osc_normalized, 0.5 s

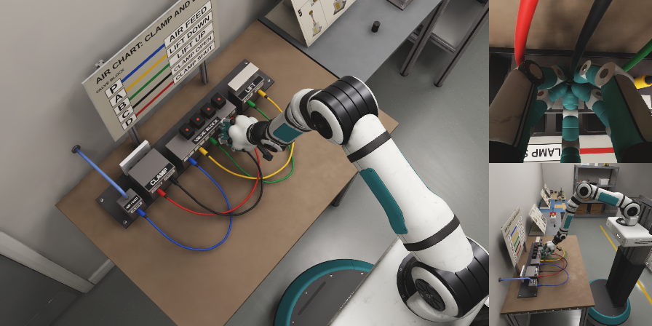R 713 -90 905, 67 7 -74, 54 64 54, 8, tips 0 -16 147, 15 -4 147, 6 7 143, -6 9 145, -10 -5 145. Base. Camera 240 367 2264, 25 -28 -93, -75 -66 0

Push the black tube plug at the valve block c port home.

[-0.038, -0.002, -0.005, 0.000, 0.000, 0.000, 1.00, 0.000, -0.027, 0.009, 0.035, -0.013, 0.015, 0.022, 0.029, 0.016, -0.026, 0.033, 0.016, -0.034, -0.009, 0.018, 0.002, 0.000, 0.000]
